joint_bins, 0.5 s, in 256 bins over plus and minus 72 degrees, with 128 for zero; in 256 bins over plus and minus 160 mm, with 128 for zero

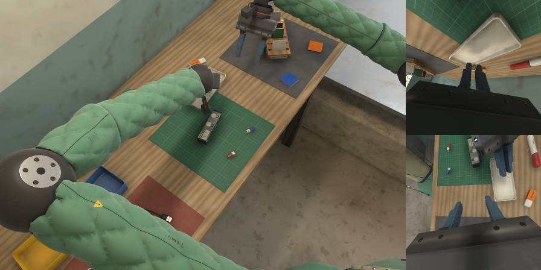R joints 85 11 -67 71 -68 102 -74, 817 145 128, -44 36 -82, 64 77 0, 52. L joints -42 133 31 116 73 -30 59, 817 289 56, 61 -19 -77, 29 96 0, 11. Torso joints 463. Camera 154 405 869, 49 -7 -87, -22 -97 -5

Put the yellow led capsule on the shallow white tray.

128 128 128 128 128 128 128 121 126 128 128 128 124 128 131 15 128
